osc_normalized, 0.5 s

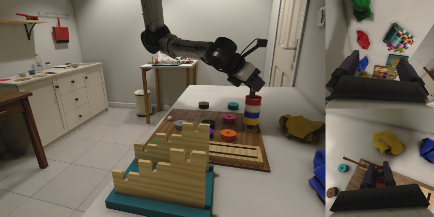R -69 88 180, -38 66 -64, 87 50 -1, 21. L 606 135 402, 0 0 -100, 0 -100 0, 94. Base. Camera 654 6 356, -88 -31 -35, -32 95 -6

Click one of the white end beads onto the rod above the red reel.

[-0.005, 0.011, -0.051, 0.000, 0.000, 0.000, 0.99, 0.000, 0.000, 0.000, 0.000, 0.000, 0.000, -1.00, 0.000, 0.000, 0.000]
